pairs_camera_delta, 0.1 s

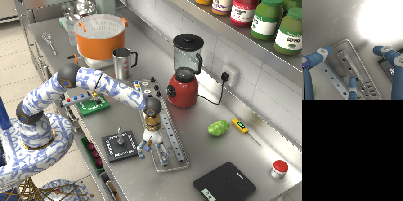R 19 227 1309, 6 81 58, -69 -39 61, 92, tips 0 -54 147, 47 27 146, -46 27 147. Base. Camera 1107, 2 -76 -65

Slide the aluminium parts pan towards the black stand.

position x=-13 y=-45 z=+49 rotation rx=+1.4 ry=+7.4 rz=+6.8 index index_x=+0 index_y=+0 index_z=+0 middle middle_x=+0 middle_y=+0 middle_z=+0 | base forward=+0 left=+0 turn_left=+0.0
